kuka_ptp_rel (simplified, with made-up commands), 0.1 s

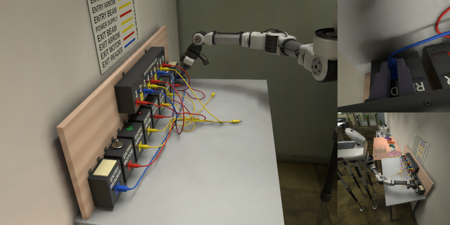R joints 71 88 -89 60 93 -62 -13, 840 -435 55, 47 0 -88, 0 100 0, 13. Torso joints 641. Base. Camera 515 1052 643, 24 -85 -47, -97 -23 -8

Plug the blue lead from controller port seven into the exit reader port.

PTP_REL {A1 0.41, A2 -0.03, A3 0.09, A4 0.47, A5 -0.09, A6 -0.05, A7 0.08}
GRIP(27.8)
SET_base({forward 0.4, left 0.0, turn_left 0.04})
